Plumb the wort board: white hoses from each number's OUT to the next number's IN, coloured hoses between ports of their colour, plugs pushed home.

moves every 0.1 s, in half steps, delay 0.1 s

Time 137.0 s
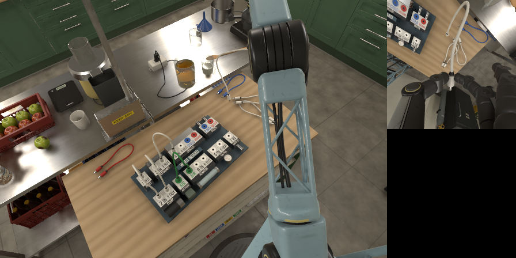C555 R553668472509600497531500595008t500483675i530597676m500515677r470595676e538585359

hold
hold
hold
hold
hold
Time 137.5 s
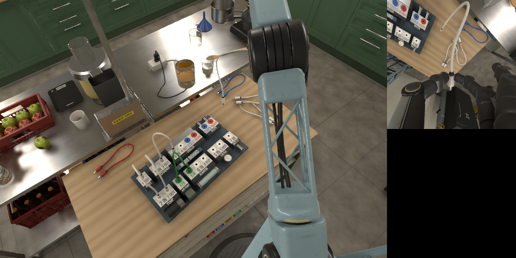C555 R553668472509600497531500595008t500483675i530597676m500515677r470595676e538585359

hold
hold
hold
hold
hold
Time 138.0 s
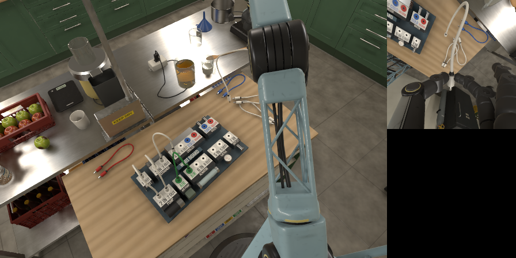C555 R553668472509600497531500595008t500483675i530597676m500515677r470595676e538585359

hold
hold
hold
hold
hold
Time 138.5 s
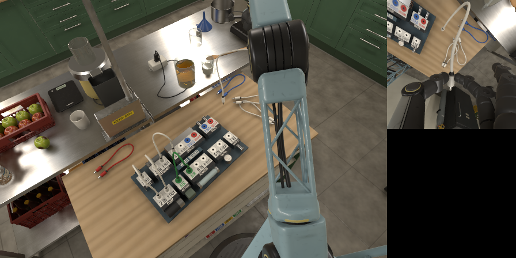C555 R553668472509600497531500595008t500483675i530597676m500515677r470595676e538585359

hold
hold
hold
hold
hold
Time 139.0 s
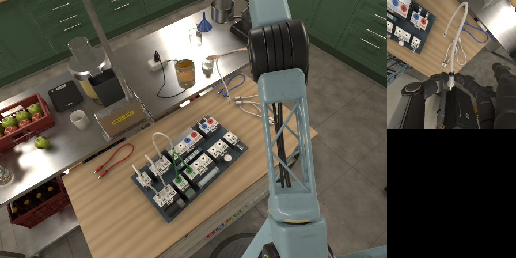C555 R553668472509600497531500595008t500483675i530597676m500515677r470595676e538585359

hold
hold
hold
hold
hold
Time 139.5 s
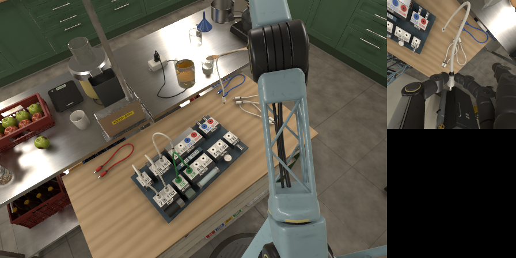C555 R553668472509600497531500595008t500483675i530597676m500515677r470595676e538585359

hold
hold
hold
hold
hold
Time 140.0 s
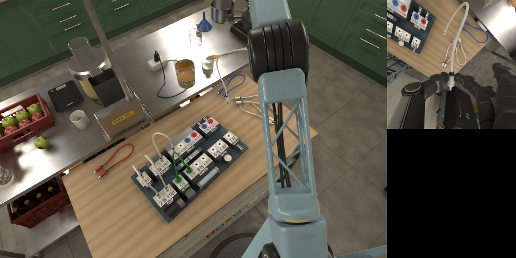C555 R553668472509600497531500595008t500483675i530597676m500515677r470595676e538585359

hold
hold
hold
R491504495503498505500
R485508490504492511500
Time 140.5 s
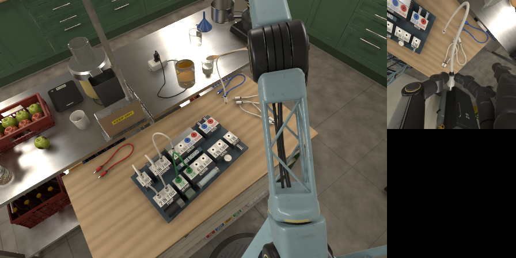C555 R553668472508600497531500595008t500483675i530597676m500515677r470595676e538584358

R480508486506486521500
R479510485507480529500
R480514483506476539500
R477516481507474545500
R471520478506474549500
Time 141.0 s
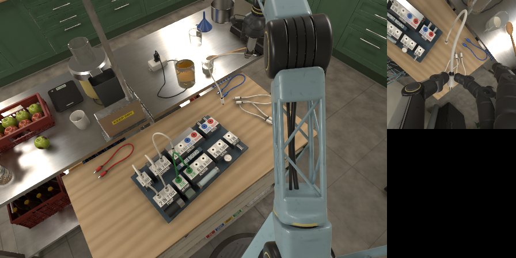C555 R547671469486599502516501599008t500483675i530597676m500515677r470595676e545579354

R464524475504476551500
R456534468502476551500
R450542463500478552500
R448554462496476551500
R454562464493472549500
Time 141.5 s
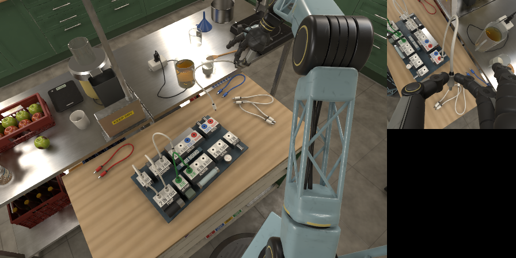C555 R534681460443582496492500600008t500483675i530597676m500515677r470595676e565581355

R465570473491466545500
R477574481491462539500e533608570
R483570486490460534500e515620573
R482566487488460529500
R476562482488460527500
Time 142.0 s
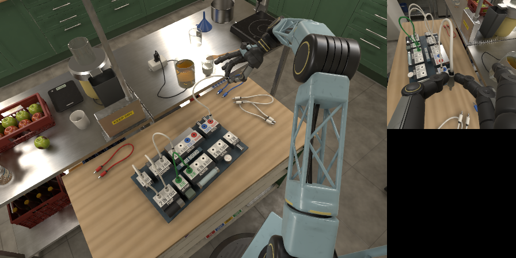C555 R528696455427562471463500593008t500483675i530597676m500515677r470594676e572600368

R467562475485460527500
R444556461482462527500
R418552445478466526500t500529485m500454470
R402538433478474526500
R396526425479482522500
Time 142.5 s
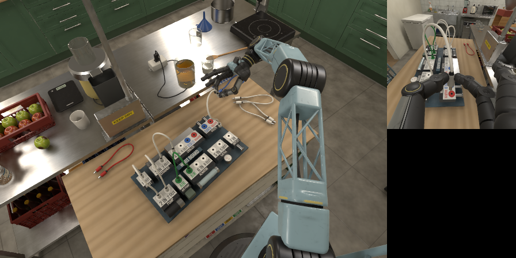C555 R514710444430538440435500576008t500483675i530597676m500515677r470594676e568630381

R394516424482490519500
R391510424483496517500
R391508424484500516500
R391506424486502514500
R402506431487502513500
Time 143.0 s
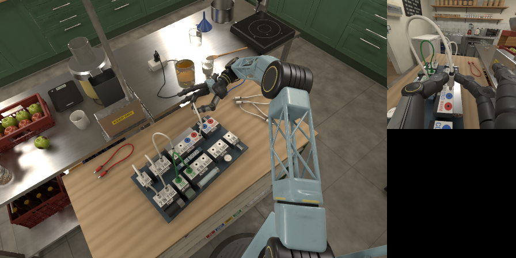C555 R483714423429515431431500572008t500483675i530597676m500515677r470594676e559632382

R414506441491502511500e472492500
R431506452494504508500
R446508462493504505500
R461514472495502503500
R471524481497502503500
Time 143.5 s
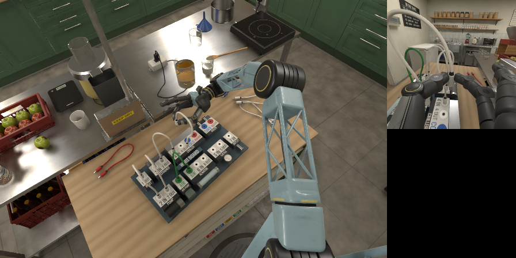C555 R466716412427505432432500573008t500483675i530597676m500515677r470594676e554632383

R483520489
R494510495
hold
hold
hold
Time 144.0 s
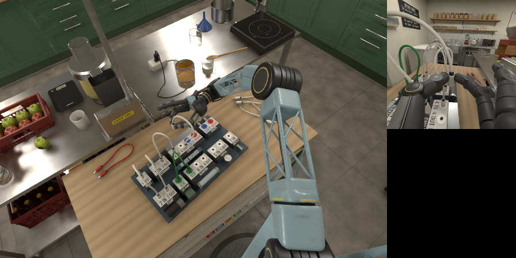C555 R464719410427505432432500573008t500483675i530597676m500515677r470594676e553634383

hold
hold
hold
hold
hold
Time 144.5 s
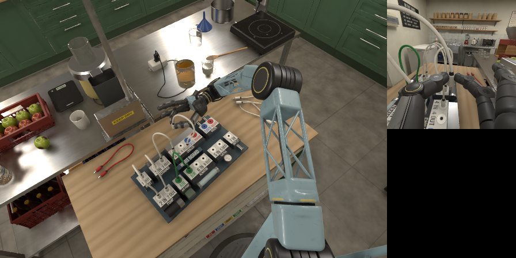C555 R464718410427505432432500574008t500483675i530597676m500515677r470594676e553634383

hold
hold
hold
hold
hold
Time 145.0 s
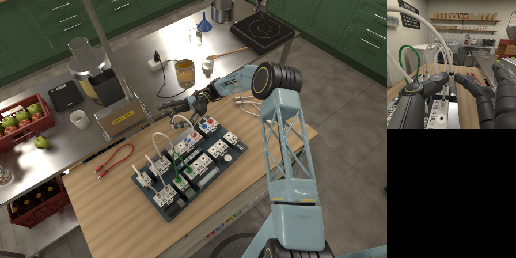C555 R464718410427505432432500574008t500483675i530597676m500515677r470594676e553634383

hold
hold
hold
hold
hold
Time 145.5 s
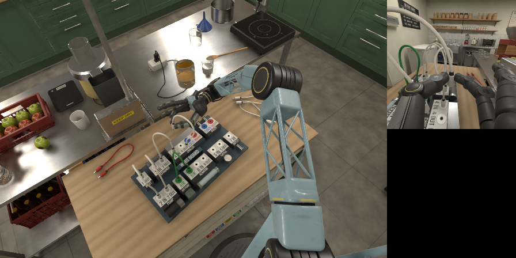C555 R464718410427505432432500574008t500483675i530597676m500515677r470594676e553634383

hold
hold
hold
hold
hold
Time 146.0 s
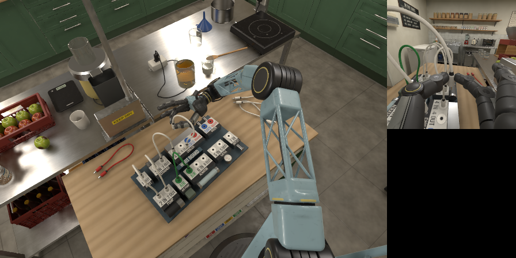C555 R464718410427505432432500574008t500483675i530597676m500515677r470594676e553634383

R497516503
R496534507
R496552507
R499560502
R502564494501500498500
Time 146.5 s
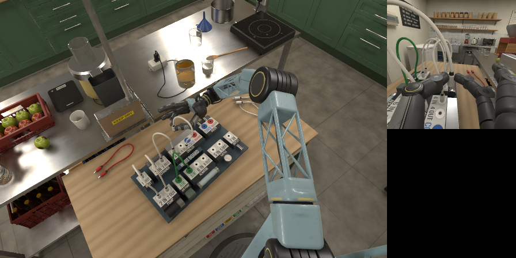C555 R464728411427505432432500573008t500483675i530597676m500515677r470594676e552642385

R505562488503500497500
R510558482507502495500
R515552476509502492500
R516546474511500491500
R514536478509500492500
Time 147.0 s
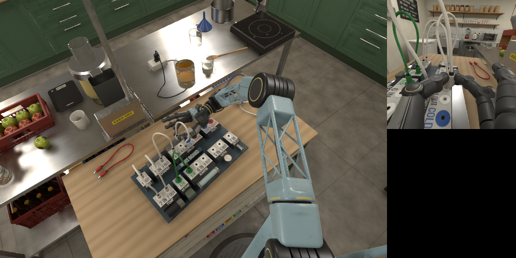C555 R466742407427512433432499574008t500483675i530597676m500515677r470594676e552646386

R507520485507500495500
R505506494
hold
hold
hold
